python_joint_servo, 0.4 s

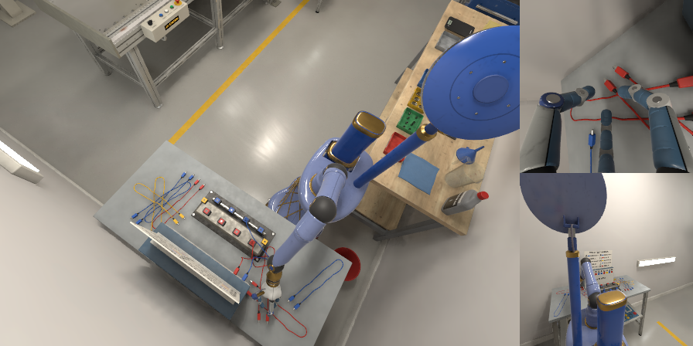R joints 0 46 -4 96 103 26 51, 715 61 71, 64 35 -68, -56 -39 -73, 40, tips 0 -28 147, 24 14 147, -25 14 147. Torso joints 560. Base. Camera 660 -134 1315, -35 -15 -92, -54 84 7
arm.servo_j([0.003, 0.807, -0.073, 1.682, 1.791, 0.445, 0.894])
arm.gripper.move(0.040)
arm.move_thumb(0.000, -0.028, 0.147)
arm.move_index(0.024, 0.014, 0.147)
arm.move_middle(-0.025, 0.014, 0.147)
torso.move(0.560)
base.move(0.000, 0.000, 0.000)

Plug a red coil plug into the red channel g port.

arm.servo_j([0.005, 0.884, -0.057, 1.634, 1.875, 0.446, 0.869])
arm.gripper.move(0.041)
arm.move_thumb(0.000, -0.027, 0.147)
